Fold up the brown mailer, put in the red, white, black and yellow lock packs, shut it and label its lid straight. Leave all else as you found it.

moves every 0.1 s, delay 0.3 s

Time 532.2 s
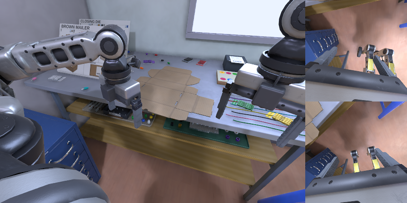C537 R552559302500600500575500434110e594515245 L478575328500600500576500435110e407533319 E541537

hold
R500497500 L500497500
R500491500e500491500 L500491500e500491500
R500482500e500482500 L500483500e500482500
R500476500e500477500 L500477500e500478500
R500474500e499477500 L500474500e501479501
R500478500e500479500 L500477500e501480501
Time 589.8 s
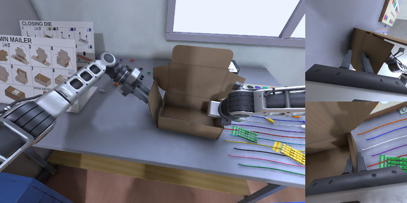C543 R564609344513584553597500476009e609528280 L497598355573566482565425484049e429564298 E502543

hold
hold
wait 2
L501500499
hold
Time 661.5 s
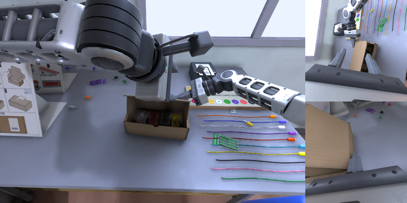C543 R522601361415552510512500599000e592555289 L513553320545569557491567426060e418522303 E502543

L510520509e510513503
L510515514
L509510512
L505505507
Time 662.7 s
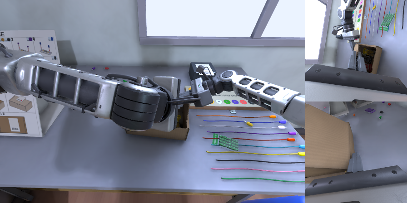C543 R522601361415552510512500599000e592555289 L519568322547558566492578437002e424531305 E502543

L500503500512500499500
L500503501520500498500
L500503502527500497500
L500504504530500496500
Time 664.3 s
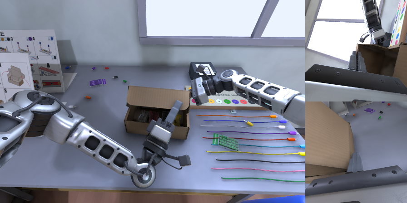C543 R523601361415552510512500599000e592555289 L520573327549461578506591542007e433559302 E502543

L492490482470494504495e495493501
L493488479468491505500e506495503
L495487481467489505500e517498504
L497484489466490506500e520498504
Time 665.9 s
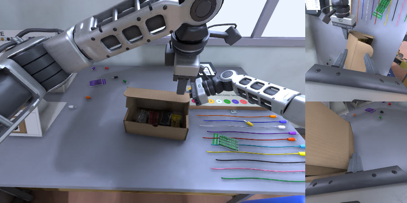C543 R522601361415552510512500599000e592555289 L520558332505597524486525404051e451528307 E502543

hold
hold
hold
R502500498500503500500 L499506498500501500504e494498500
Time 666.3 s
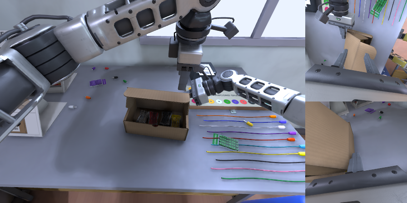C543 R522601361415552510512500599000e592555289 L521559334502599517486517402051e453527307 E502543

R504500496500505500500 L498514495499501500500e493497501
R504500497 L498519492498501500496e492503501
L498522491497502500500
R500501500 L498523493497501501506
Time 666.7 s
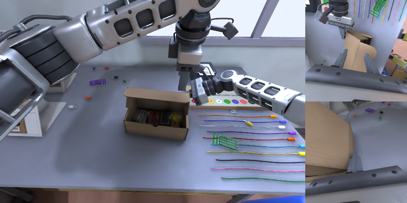C543 R523601360415552512515500599000e595555287 L520561334502599516486517402055e452526307 E502543

L498522495498500501500
L499522499501500500500
L500522503506500499500
R500500500 L500522506512500498500
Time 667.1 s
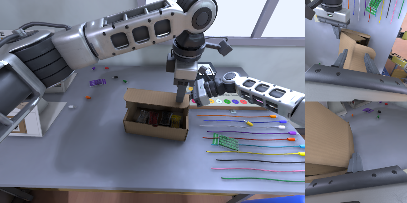C543 R524601360415552514516500599000e595555287 L520570330502599513484513402057e450531308 E502543

L501521509516500497494
L500521507517500498500
L500521503515500498495
L499522499510500498500
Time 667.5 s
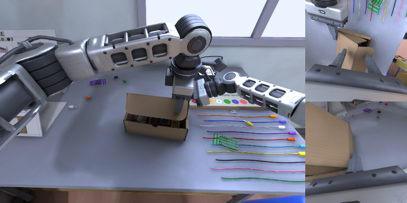C543 R524601360415552514516500599000e595555287 L520579331504597523485524404055e446536308 E502543

L499522496506500499500
L499519496
L499515497502500500521
L499509499
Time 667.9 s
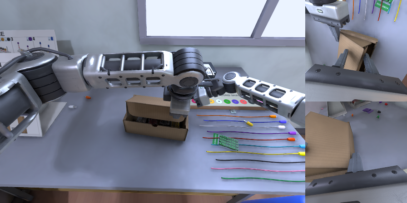C543 R524601360415552514516500599000e595555287 L520588331507592540485540410048e444540307 E502543

hold
hold
L500501500499500500500
L498502496497500501500
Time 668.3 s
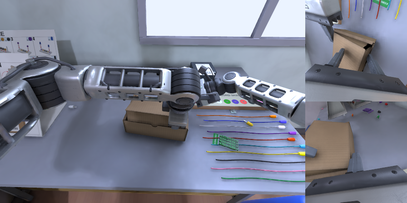C543 R524601360415552513516500599000e595555287 L519593329507591542485542411068e443542307 E502543

L496503491495500501500
L496508490495500501500
L496516491495500501500
L497520495
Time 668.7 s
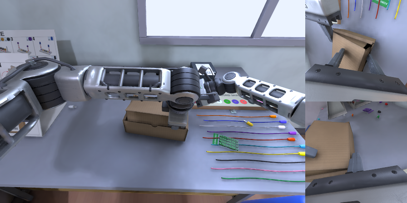C543 R524601359415552513516500599000e595555287 L519593328507592539485540409069e443543307 E502543

L498519498
L498512500
L499505500
hold
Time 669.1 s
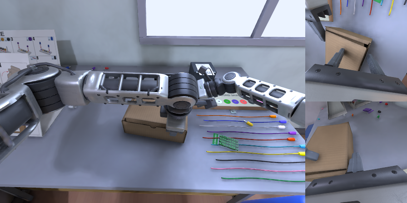C543 R524601359415552514516500599000e595555287 L518599325506594535484535408069e442546306 E502543

hold
R508495499 L499495500
R517489497 L497487501498499500493e498490502
R529479492 L491476507496500498500
R537472487501500499500e530482480 L483472514493502495489
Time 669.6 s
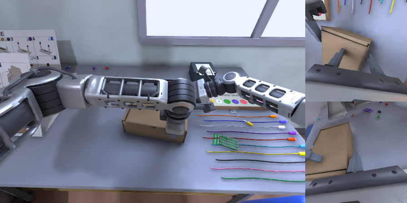C543 R524601359415552513516500599000e596555286 L518600325506594535484535408069e442546306 E502543

R538468490507502495500e533475477 L472480522489503491500
R535467498513503489500e528474479 L464490527486503488489
R535473520520505482500e516475489 L460495530485504487500
R538481542525507477511 L461495530486504487490
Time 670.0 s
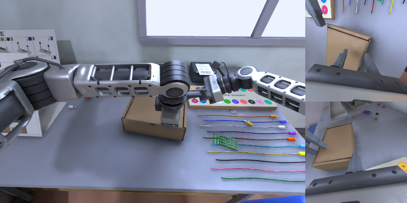C543 R537591356416553515517498599000e608547279 L512591329511596527484529405051e431542306 E502543

R540487552528508475500 L462495529486504488500
R541489554529508475527 L465495526487504489496
R541491553529507475500 L475496519491503491500
R539494550528507475506e492495510 L484498512495502495500
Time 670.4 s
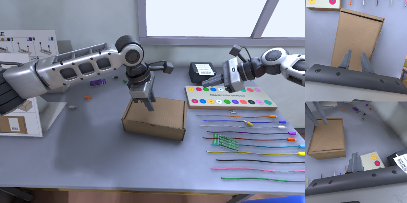C543 R553580367436565541519462590011e612538277 L495588342531595505483510402030e417545301 E502543

R529496538522506481500e493496508 L493499505498501498500
R518497524514504488500e494499507
R509499512507502494500e497499503
R503501504
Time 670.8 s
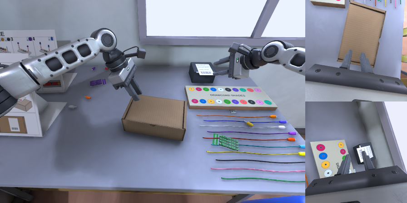C543 R570577389465559573506424565035e609537280 L485587350541591492480500402026e415546300 E502543

hold
hold
hold
hold
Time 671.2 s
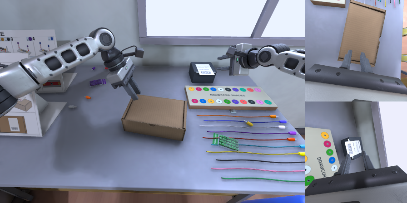C543 R574576393471554579501418557035e608536281 L485586349541591492480500402026e415545300 E502543

R500501500
R500502501
hold
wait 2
R500506502502500500500
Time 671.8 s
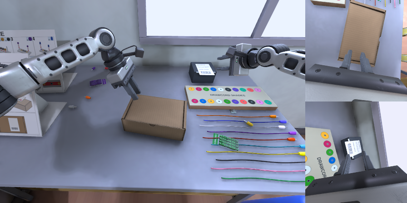C543 R574577393471555579502418557035e608536281 L485586349541591492480500402026e415545300 E502543

R499514504504500500500
R497526508507500500500
R496533511510500500500
R495532513510499500500
